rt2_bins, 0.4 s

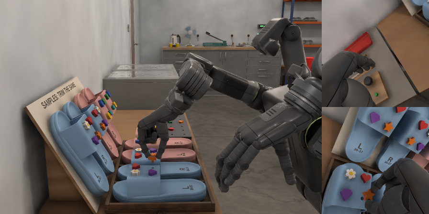R 537 119 111, 0 1 -100, 95 -31 0, 7, tips 15 30 125, 16 60 126, 7 44 67, -10 41 60, -21 40 55. L 359 419 185, 0 0 -100, -100 0 0, 96, tips 15 12 123, 21 -106 124, 4 -106 125, -13 -107 122, -28 -104 102. Base. Camera 530 908 432, -2 -97 -24, -100 2 0

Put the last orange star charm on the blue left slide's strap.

0 128 127 114 128 128 128 255 128 128 128 128 128 128 128 128 128 128 128 128 128 128 128 128 128 128 128 128 128 0 128 128 128 128 128 128 128 128 128 128 128 128 128 128 128 128 128 128
